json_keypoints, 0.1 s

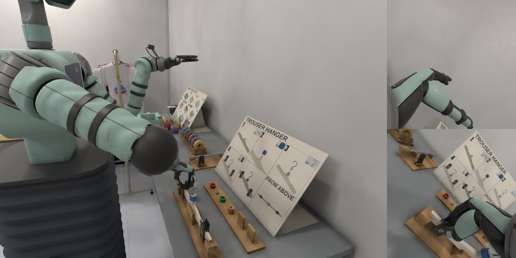R 399 -114 74, 2 0 -100, 100 6 2, 12, tips 13 26 104, 17 50 105, 4 50 106. L 491 177 508, 64 -77 5, -76 -64 -10, 81, tips 13 10 103, 18 -89 104, 3 -89 105. Base. Camera 233 -756 539, 27 90 -34, 96 -28 2
{"right": {"points": [396.5, -114.1, 194.1, 383.2, -114.5, 73.9, 414.6, -112.6, 74.5], "thumb": [12.6, 25.7, 104.0], "index": [17.1, 49.6, 105.2], "middle": [3.9, 50.1, 105.6]}, "left": {"points": [414.6, 269.8, 501.9, 452.5, 145.3, 502.9, 529.3, 209.4, 513.0], "thumb": [12.7, 10.3, 103.3], "index": [17.8, -89.0, 104.3], "middle": [3.4, -89.5, 105.3]}, "base": [0.0, 0.0, 0.000]}

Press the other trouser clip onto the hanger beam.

{"right": {"points": [396.3, -114.7, 196.3, 388.8, -114.7, 76.1, 408.7, -113.5, 76.5], "thumb": [14.7, 46.8, 96.2], "index": [16.7, 35.1, 99.4], "middle": [4.1, 42.5, 102.4]}, "left": {"points": [413.7, 269.8, 502.1, 451.6, 145.3, 503.1, 528.4, 209.4, 513.4]}, "base": [0.1, 0.2, 0.000]}
